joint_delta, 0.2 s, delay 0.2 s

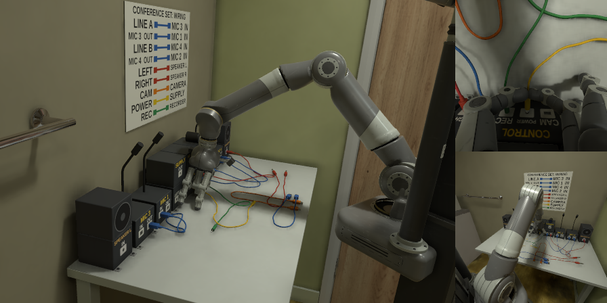R joints -20 38 20 88 -35 61 -94, 587 349 24, 9 2 -100, -55 83 -3, 0, tips 0 -17 158, 30 99 175, 0 3 161, -30 105 172. Torso joints 563. Camera -429 1059 574, 74 -60 -30, -61 -79 7

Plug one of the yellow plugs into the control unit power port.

R532444517600528321546500t500508496i500497501m500488491r500500500
